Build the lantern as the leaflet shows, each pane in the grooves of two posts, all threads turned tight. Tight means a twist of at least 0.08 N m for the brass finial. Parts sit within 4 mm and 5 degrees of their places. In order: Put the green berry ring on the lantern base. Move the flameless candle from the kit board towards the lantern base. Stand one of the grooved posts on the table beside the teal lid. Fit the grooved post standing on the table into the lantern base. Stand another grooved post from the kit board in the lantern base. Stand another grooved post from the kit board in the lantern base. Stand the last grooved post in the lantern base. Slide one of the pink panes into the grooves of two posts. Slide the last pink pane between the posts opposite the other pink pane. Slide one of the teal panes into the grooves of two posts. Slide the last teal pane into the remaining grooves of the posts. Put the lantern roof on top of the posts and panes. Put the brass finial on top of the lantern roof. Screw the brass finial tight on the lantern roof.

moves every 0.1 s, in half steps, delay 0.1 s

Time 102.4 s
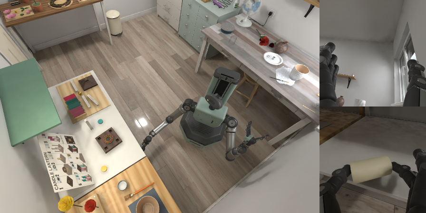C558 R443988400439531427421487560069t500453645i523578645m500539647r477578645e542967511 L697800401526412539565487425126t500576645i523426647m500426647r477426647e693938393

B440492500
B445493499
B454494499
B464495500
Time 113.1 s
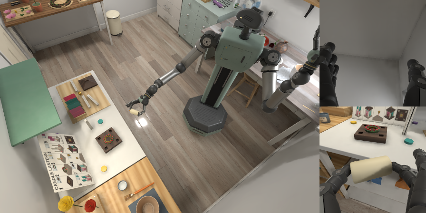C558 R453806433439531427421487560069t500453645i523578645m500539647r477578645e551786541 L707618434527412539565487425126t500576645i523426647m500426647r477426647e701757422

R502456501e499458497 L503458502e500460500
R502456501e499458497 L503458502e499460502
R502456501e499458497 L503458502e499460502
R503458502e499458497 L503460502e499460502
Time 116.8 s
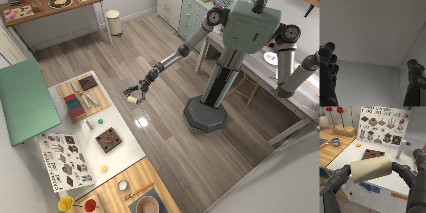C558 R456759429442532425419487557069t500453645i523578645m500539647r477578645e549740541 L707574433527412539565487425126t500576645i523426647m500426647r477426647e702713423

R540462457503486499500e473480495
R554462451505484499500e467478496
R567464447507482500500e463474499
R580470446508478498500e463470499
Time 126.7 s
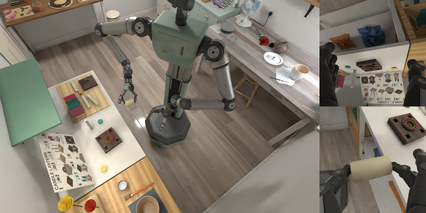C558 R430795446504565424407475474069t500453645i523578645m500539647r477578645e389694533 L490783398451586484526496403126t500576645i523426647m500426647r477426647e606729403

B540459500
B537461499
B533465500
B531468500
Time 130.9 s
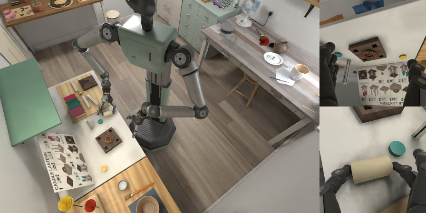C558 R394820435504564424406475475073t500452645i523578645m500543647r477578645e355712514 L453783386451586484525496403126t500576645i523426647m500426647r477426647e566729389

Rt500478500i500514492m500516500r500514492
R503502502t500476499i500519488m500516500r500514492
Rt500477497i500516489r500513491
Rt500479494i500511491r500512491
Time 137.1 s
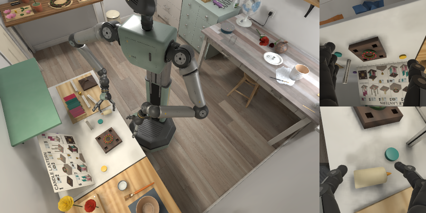C558 R393808436506571430412470462084t500444645i523603629m500545646r477602629e350699516 L453783386451586484525496403126t500576645i523426647m500426647r477426647e566729389

R490474501531448530500t500508500m500494501
R488480497531444526500t500509500m500495500
R484482495532440524500t500510500m500496500
R483488497530438520500t500510500
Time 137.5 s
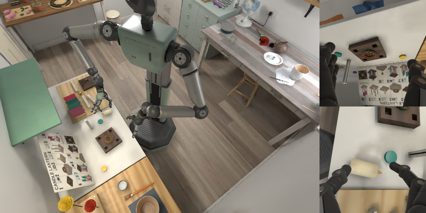C558 R390804436514587452443468425068t500452645i523603629m500538647r477602629e346689514 L453783386451586484525496403126t500576645i523426647m500426647r477426647e566729389

R483492494529436518500t500509500m500498500
R484496492528436512500t500500499i500499501m500496499
R481498489526434507500t500503499i500496504m500491498r500497503e491510419
R481504489527434502500t500502500i500501500m500501500r500501500
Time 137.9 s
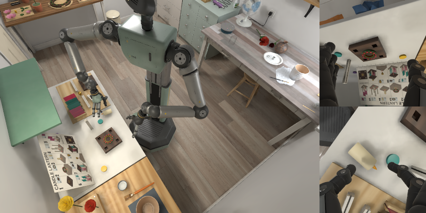C558 R387803435522595480488482402058t500458645i523602630m500533646r477602629e343689503 L453783386451586484525496403126t500576645i523426647m500426647r477426647e566729389

R484508488525436497500t500502500i500501499m500501500
R489514487523438493500t500503500m500505501r500501499
R493516489520442491500
R497514493514458492500i500503497r500501499
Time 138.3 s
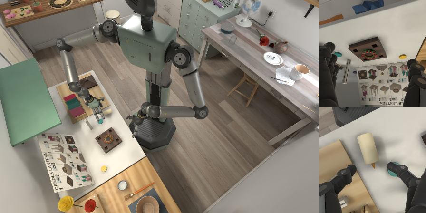C558 R383806433529595508533497406057t500461645i523600631m500535647r477601631e344693484 L453783386451586484525496403126t500576645i523426647m500426647r477426647e566729389

R499510497509474494500r500503498
R502506501504488498500t500501500
Rr500502498
hold
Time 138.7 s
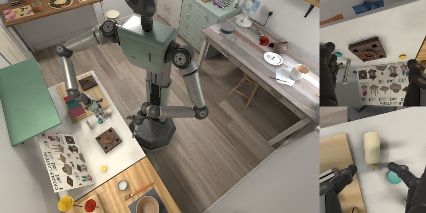C558 R383808433531594515545500411056t500462645i523600631m500536647r477603629e346695478 L453783386451586484525496403126t500576645i523426647m500426647r477426647e566729389

hold
hold
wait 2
R503500502
hold
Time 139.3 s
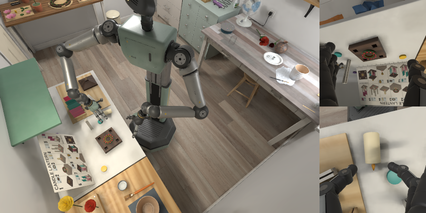C558 R383808432531594515544500410056t500462645i523600631m500536647r477603629e346695478 L453783386451586484525496403126t500576645i523426647m500426647r477426647e566729389

hold
hold
R503508502
R507518504
R510530506
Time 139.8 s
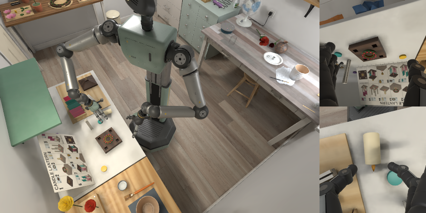C558 R384810433531594515544500410056t500462645i523600631m500536647r477603629e346696477 L453783386451586484525496403126t500576645i523426647m500426647r477426647e566729389

R512538507
R514538508
R513530506
R509520505
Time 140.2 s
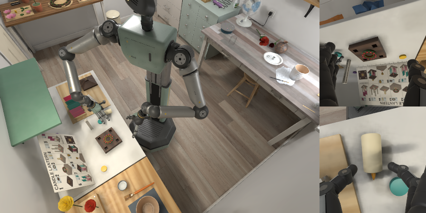C558 R386818434531594515544500410056t500462645i523600631m500536647r477603629e348701476 L453783386451586484525496403126t500576645i523426647m500426647r477426647e566729389

R505512503
hold
R502500501
R502498501
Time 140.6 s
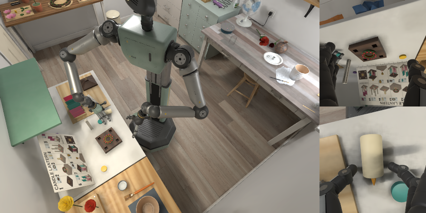C558 R387820434531594515544500410056t500462645i523600631m500536647r477603629e349702475 L453783386451586484525496403126t500576645i523426647m500426647r477426647e566729389

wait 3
Rt500503500i500502498m500496500
Rt500505500m500495500
Rm500495500
Rt500505500m500495500
Rt500505500m500495500
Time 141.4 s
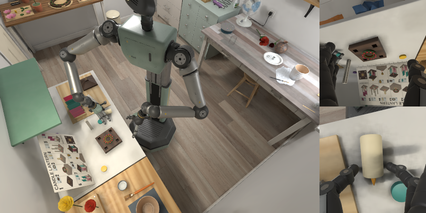C558 R387820434531594515544500410046t500467645i523600632m500530647r477603629e349702475 L453783386451586484525496403126t500576645i523426647m500426647r477426647e566729389

Rt500505500m500495500
Rt500505500m500495500
Rt500505500m500495500
Rt500505500m500495500
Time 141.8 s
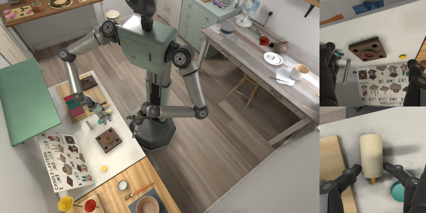C558 R387820434531594515544500410037t500471645i523600632m500526647r477603629e349702475 L453783386451586484525496403126t500576645i523426647m500426647r477426647e566729389

Rt500501500m500498500
Ri500502498m500497499r500497502
Ri500501499r500496504
Rr500496504
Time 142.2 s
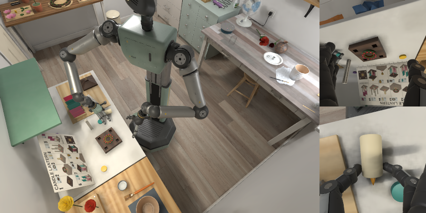C558 R387820434531594515544500410036t500471645i523599633m500525647r477601630e349702475 L453783386451586484525496403126t500576645i523426647m500426647r477426647e566729389

Rt500502499i500501499r500497503e504514509
Rr500499501e509526520
Re511530523
R500498500e512530519
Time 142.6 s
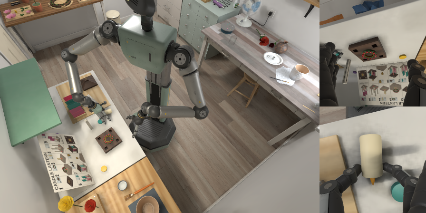C558 R387820434531594515544500410036t500471645i523597634m500525647r477599632e350706479 L453783386451586484525496403126t500576645i523426647m500426647r477426647e566729389

Re512530519
Re515530518
Re516530517
Re517530518
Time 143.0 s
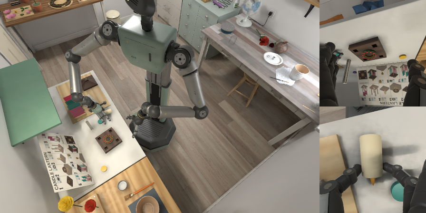C558 R387820434531594515545500410036t500471645i523597634m500525647r477599632e353712484 L453783386451586484525496403126t500576645i523426647m500426647r477426647e566729389

Re518530516
R502496501498500503500
R503492502495500509500e503506518
R507484504492500516500e497498524
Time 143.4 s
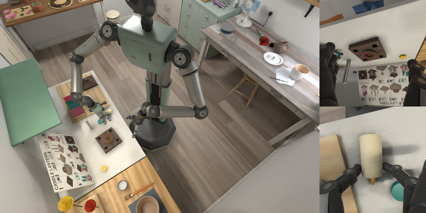C558 R387819434528595514544500410036t500471645i523597634m500525647r477599632e355716488 L453783386451586484525496403126t500576645i523426647m500426647r477426647e566729389

R512480507488500523500e493492526
R513478506486500527500
R516480508485500528500
R518480509485502528500
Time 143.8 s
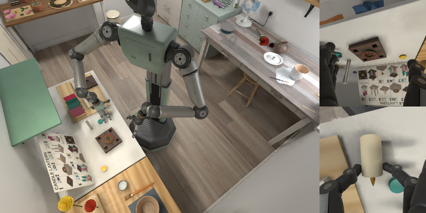C558 R389815435507600503544500410036t500471645i523597634m500525647r477599632e354714493 L453783386451586484525496403126t500576645i523426647m500426647r477426647e566729389

R519482511486500527500
R517484510485500528500
R518486509487500529500
R522488511488500528500
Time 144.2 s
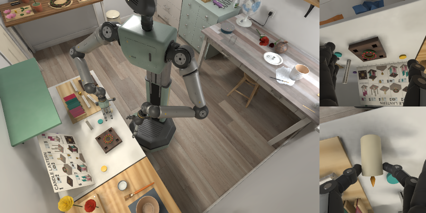C558 R393811437486599493544500410036t500471645i523597634m500525647r477599632e355716496 L453783386451586484525496403126t500576645i523426647m500426647r477426647e566729389

R523490512486500527500
R523494512486500527500
R522496514487500529500
R523498512485500528500
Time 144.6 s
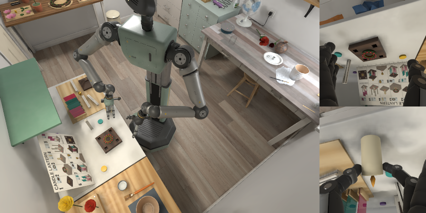C558 R396810439468594485544500410036t500471645i523597634m500525647r477599632e360723495 L453783386451586484525496403126t500576645i523426647m500426647r477426647e566729389

R524500510485500528500
R523502512485500528500e534536502
R522506514487500529500e527526486
R517506510490500524500
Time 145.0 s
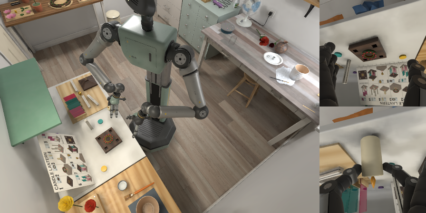C558 R401811441450583475544500410036t500472645i523597634m500525647r477599632e367730494 L454783386451586484525496403126t500576645i523426647m500426647r477426647e566729389

R515504507491500518500
R509504505494500510500
hold
hold
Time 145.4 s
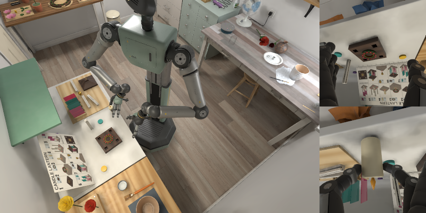C558 R403811442443577471544500410036t500472645i523597634m500525647r477599632e370733492 L454783386451586484525496403126t500576645i523426647m500426647r477426647e566729389

hold
Rt500502500m500495499
R501498503t500506499i500501499m500490497r500499501
R499492502t500510498i500498501m500484495r500496503
R500484500t500511498i500496503m500484495r500494505
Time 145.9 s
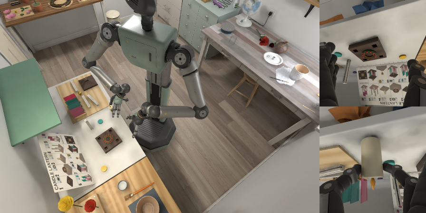C558 R403811442443577472544500410034t500472645i523596635m500524646r477599633e370733493 L454783386451586484525496403126t500576645i523426647m500426647r477426647e566729389

R502470492500498500500t500511497i500496503m500484495r500493505
R506460483500492500500i500497502r500493505
R507454462501482498500
R509454440500474496500r500494504
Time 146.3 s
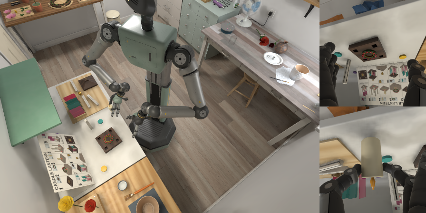C558 R403804439444577470548500412033t500473645i523589640m500523646r477591639e369732496 L453783386451586484525496403126t500576645i523426647m500426647r477426647e566729389

R508458418500466496500
R507464408499458497500
R507476427498466499500
R503486457498478499500e487474429
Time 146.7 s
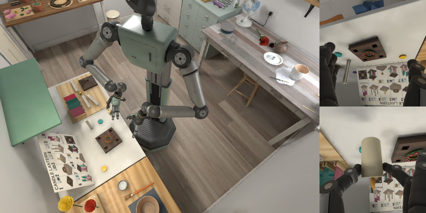C558 R405796421456579456570499428033t500473645i523586642m500523646r477586642e364726482 L453783386451586484525496403126t500576645i523426647m500426647r477426647e566729389

R505494477499486497500e493476435
R504494482500488500500e489464423
R511496478498488499500e493440397
R506496478498488499500e496414371
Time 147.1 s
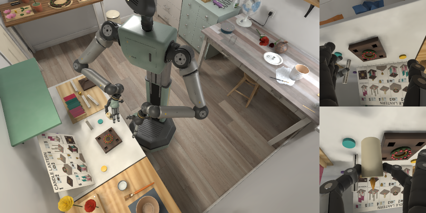C558 R406795414463579450578497437033t500473645i523586642m500523646r477586642e362718465 L453783386451586484525496403126t500576645i523426647m500426647r477426647e566729389

R502496478500490500500e503398368
R498496480502490501500e511394385
R499494483502488501500e517398403
R498494485500488500500
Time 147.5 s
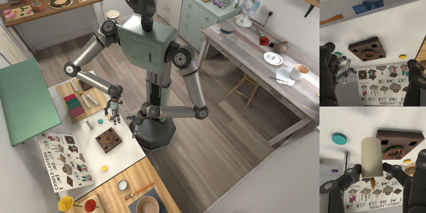C558 R406794408467578447583497444033t500473645i523586642m500523646r477586642e364697440 L454783386451586484525496403126t500576645i523426647m500426647r477426647e566729389

R500496481500488500500
R500498477499486502500
R502500473497486501500e514442469
R503500472497486501500e476470513
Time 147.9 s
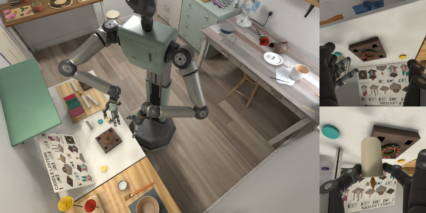C558 R405794404471577443587498452033t500473645i523586642m500523646r477586642e369682429 L454783386451586484525496403126t500576645i523426647m500426647r477426647e566729389

R503498472497484501500e448496550
R502498473496484500500e446512561
R499496471496486500500e462516552
R501496468496484500500e480508530
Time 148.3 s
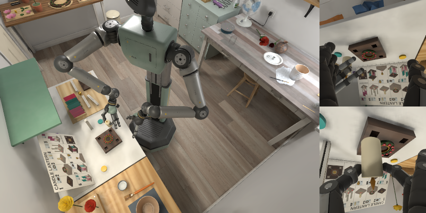C558 R405794397476576439592498461033t500473645i523586642m500523646r477586642e359684440 L453783386451586484525496403126t500576645i523426647m500426647r477426647e566729389

R504506444492476502500e492508514
R504516420488468504500e502518504
R501522421488470504500e504528505
R500524439491476504500e502536513
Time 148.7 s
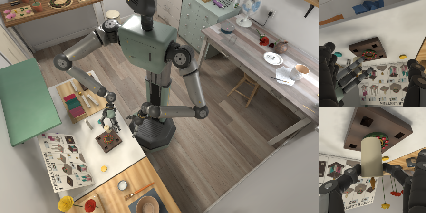C558 R405796383486571431598499479033t500473645i523586642m500523646r477586642e358688442 L454783386451586484525496403126t500576645i523426647m500426647r477426647e566729390

R499520464493486503500e501534514
R499512483495494501500e502526513
R501506494e500514507
R500502500
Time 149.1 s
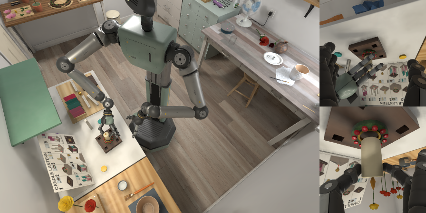C558 R405800376491568428599500488033t500473645i523586642m500523646r477586642e358693445 L453783386451586484525496403126t500576645i523426647m500426647r477426647e566729390

hold
hold
hold
hold
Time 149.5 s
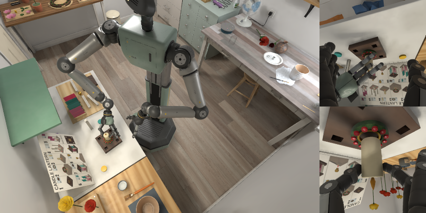C558 R405800376491568428599500488033t500473645i523587642m500523646r477586642e358693445 L454783386451586484525496403126t500576645i523426647m500426647r477426647e566729389

hold
R501498503
hold
R501498503
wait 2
R499498502497500501500
R499500502495500504500e499512509
R499504502495500504500e502522513
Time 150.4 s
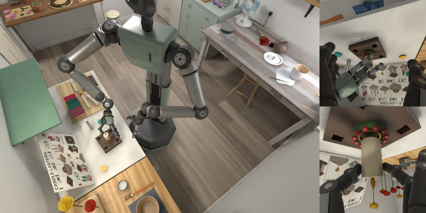C558 R405800376491567426599501488033t500473645i523587641m500523646r477586642e358694446 L453783386451586484525496403126t500576645i523426647m500426647r477426647e566729389

R499506502493500503500e503522511
R499512502e504524509
R501516503e504522509
R502516501e503520511
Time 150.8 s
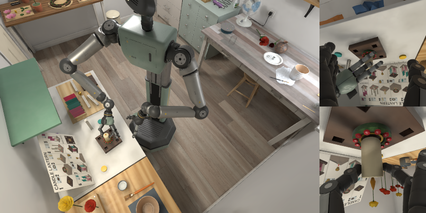C558 R405804376490565425599502488033t500473645i523587641m500523646r477586642e359699448 L453783386451586484525496403126t500576645i523426647m500426647r477426647e566729389

R500512500e503518511
R501508503e500510507
hold
hold
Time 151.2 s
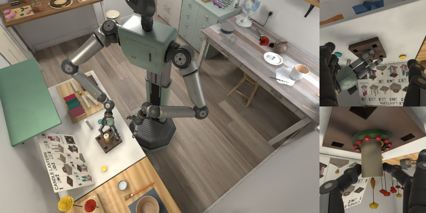C558 R405805376490565425599502488033t500473645i523587642m500524646r477586642e359702449 L454783386451586484525496403126t500576645i523426647m500426647r477426647e566729390

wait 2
Rt500508498i500501499m500488497
Rt500503499i500501500m500496499
Rt500499500m500501500
hold
Rt500499500
Rt500499500m500501500
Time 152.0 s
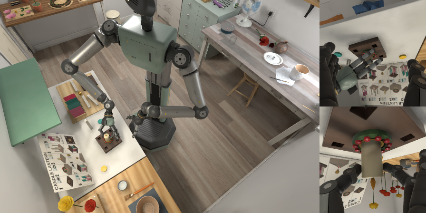C558 R405805376490565425599502488037t500471645i523587641m500526646r477586642e359702449 L453783386451586484525496403126t500576645i523426647m500426647r477426647e566729389

Rt500497500m500503500
Rt500493500i500504497m500508500r500505496
Ri500510493m500507500r500509494
Rt500496500i500511492r500510493
Ri500510492r500511492
